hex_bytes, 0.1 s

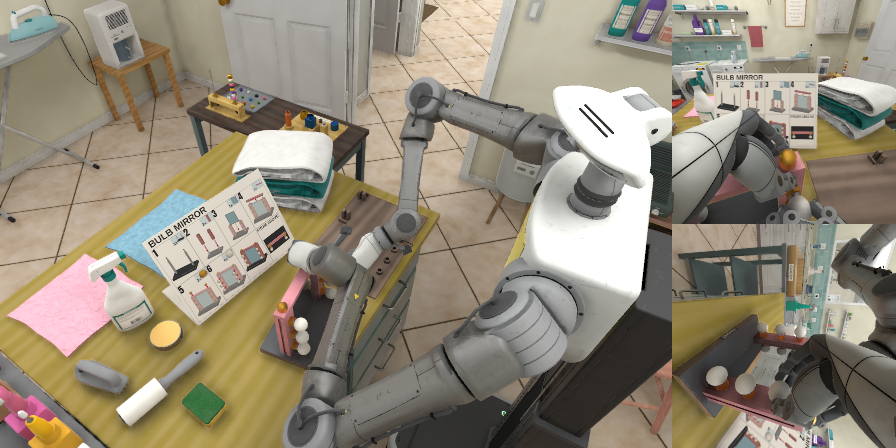R -12 941 733, -75 58 31, -38 0 -93, 24, tips 15 29 133, 26 69 135, 7 70 135, -11 46 60. L -66 910 750, 20 84 51, 92 0 -38, 23, tips 15 -30 134, 26 -70 135, 5 -70 135, -12 -47 60. Base. Camera 1120, 0 72 69, 100 1 0

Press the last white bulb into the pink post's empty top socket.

7DF80182D800800800EAE8008197F38008008007FD7F47FB80080080080280F808800800800EA9800800800800800800800800800800800800800800800
